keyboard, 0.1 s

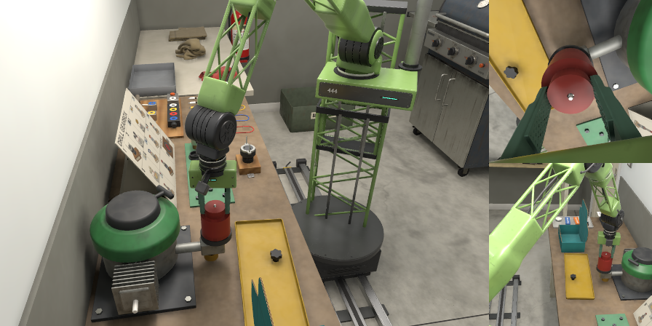R -77 661 804, 0 100 0, -100 0 -1, 52. Base. Camera 842, 0 54 84, 100 0 0

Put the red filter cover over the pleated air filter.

> f2 x8
